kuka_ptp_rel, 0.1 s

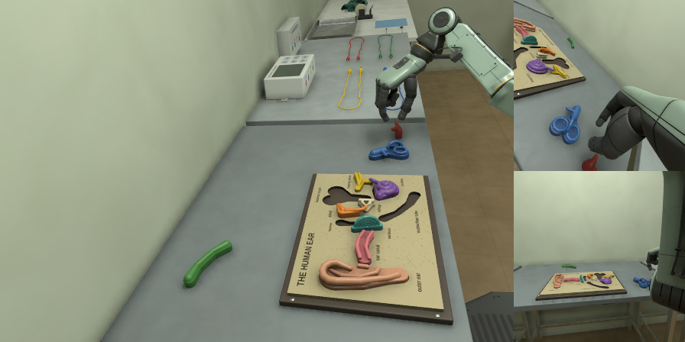R joints 55 2 120 39 -103 -54, 416 -240 95, 6 2 -100, 97 26 6, 12, tips 19 34 149, 20 78 150, 8 52 90, -13 48 80. Torso joints 715. Camera 548 853 583, 22 -84 -50, -97 -17 -14

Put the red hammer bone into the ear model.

PTP_REL {A1 1.86, A2 0.22, A3 -0.82, A4 -0.87, A5 1.30, A6 0.52}
GRIP(12.4)
